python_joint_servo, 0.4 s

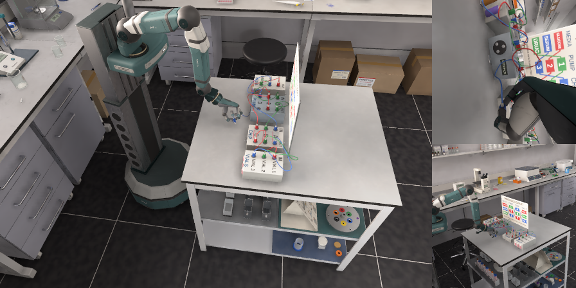R joints -2 65 115 -55 -44, 592 2 45, 41 -41 -81, 81 58 12, 1, tips 18 35 106, 18 58 107, 7 44 63. Torso joints 822. Base. Camera 1007 -1030 1173, -30 58 -76, 91 41 -5
arm.servo_j([-0.027, 1.137, 2.003, -0.952, -0.772])
arm.gripper.move(0.001)
arm.move_thumb(0.018, 0.035, 0.106)
arm.move_index(0.018, 0.058, 0.107)
arm.move_middle(0.007, 0.044, 0.063)
torso.move(0.822)
base.move(0.000, 0.000, 0.000)

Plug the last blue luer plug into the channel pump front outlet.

arm.servo_j([-0.036, 1.036, 2.057, -0.925, -0.444])
arm.gripper.move(0.000)
arm.move_thumb(0.020, 0.052, 0.097)
arm.move_index(0.022, 0.044, 0.099)
